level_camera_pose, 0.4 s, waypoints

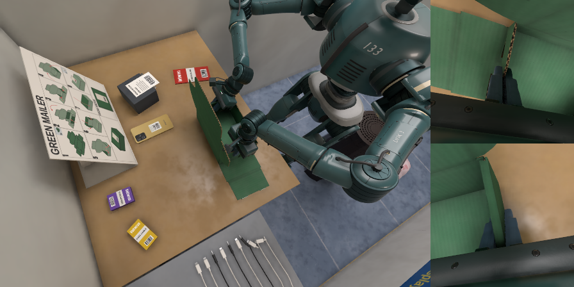R 34 738 484, -51 83 -22, -39 1 92, 10. L 127 719 287, -11 99 -6, -47 0 88, 3. Base. Camera 766, 7 91 41, 100 -7 0
R509685371449583478461501592010 L532680322489599494453500588003 B500500500

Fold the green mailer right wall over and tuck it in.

R508690371448583479462500593008 L532680322489599495454500589003 B500501500
